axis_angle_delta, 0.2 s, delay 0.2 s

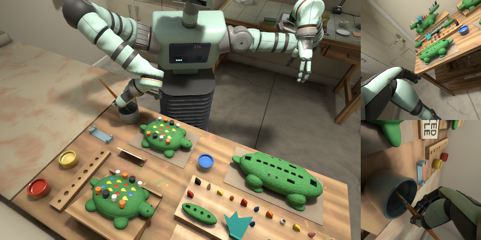R 400 -302 86, -66 -46 -60, 68 -70 -21, 8, tips 13 27 105, 20 47 105, 5 48 105. L 411 358 207, 0 0 -100, -100 0 0, 81, tips 13 10 103, 18 -89 104, 3 -90 105. Base. Camera 1004 -112 632, -67 6 -74, 7 100 2

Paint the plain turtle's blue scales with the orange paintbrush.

right position: -0.8 0.0 -0.2; rotation: 0.87 -0.46 -0.15 0.1; gripper: 0.0; thumb: 0.1 0.4 0.0; index: 0.0 -0.2 0.0; middle: 0.0 -0.1 -0.1
left position: 0.0 0.1 0.0
base: 0.0 0.0 0.0
